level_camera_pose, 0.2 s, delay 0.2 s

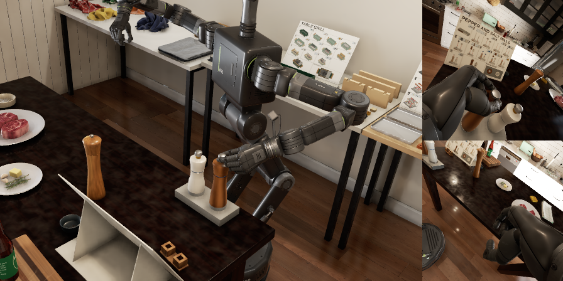R -333 754 2019, 23 97 -11, -41 0 -91, 15, tips 17 26 107, 18 68 107, 6 44 74, -10 40 66, -21 39 60. L 93 822 1252, -80 42 43, 48 0 88, 11, tips 15 -28 125, 16 -64 126, 6 -43 74, -10 -40 66, -21 -39 59. Base. Camera 1056, 3 52 85, 100 -7 0
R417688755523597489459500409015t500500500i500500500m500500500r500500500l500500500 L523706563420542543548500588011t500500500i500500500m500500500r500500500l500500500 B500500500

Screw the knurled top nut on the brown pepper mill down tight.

L523706563420542543548500588000t505463483i507536482m500500497r500500497l500500497
